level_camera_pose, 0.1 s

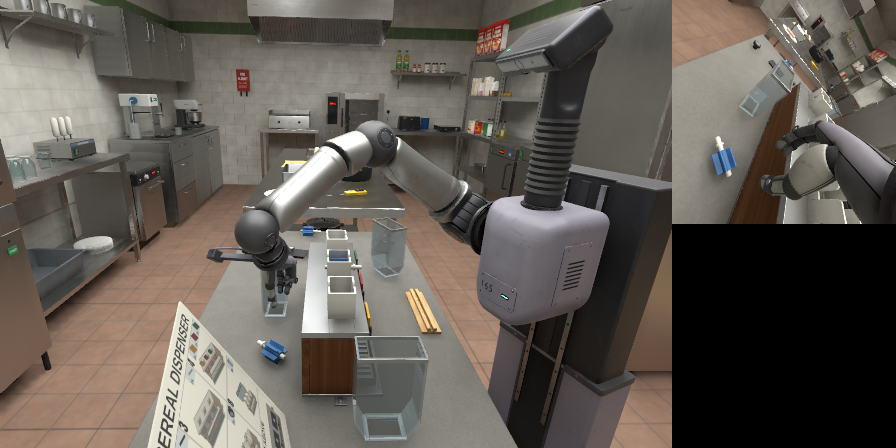R -107 385 663, 2 100 2, 25 -2 97, 38, tips 12 15 105, 20 65 105, 6 65 105, -8 34 56. Base. Camera 563, 1 33 94, 100 -2 0
R473596416502600502525498597038t500500500i500500500m500500500r500500500 B500500500

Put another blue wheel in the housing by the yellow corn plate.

R471607419501600500544499590038
